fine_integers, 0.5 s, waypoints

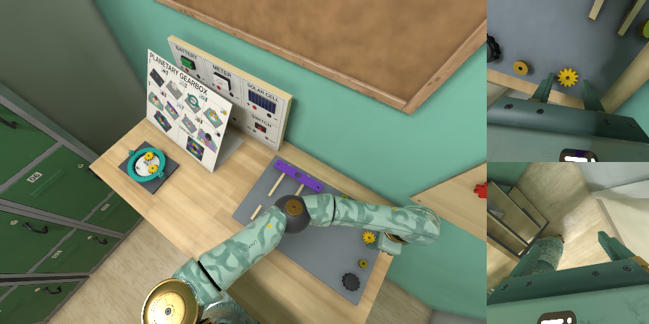R 505 -404 187, 0 0 -100, 0 -100 0, 110. L 657 135 38, 0 0 -100, 80 60 0, 52. Camera 275 229 776, 18 41 -89, 88 -46 -4
50501,-40379,18679,31406,-4,1,11000,65721,13533,3813,-14076,-28059,29,5170

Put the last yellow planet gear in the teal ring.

50486,-40368,18691,31404,-4,3,11000,65627,13608,3622,-11291,-29259,34,5171
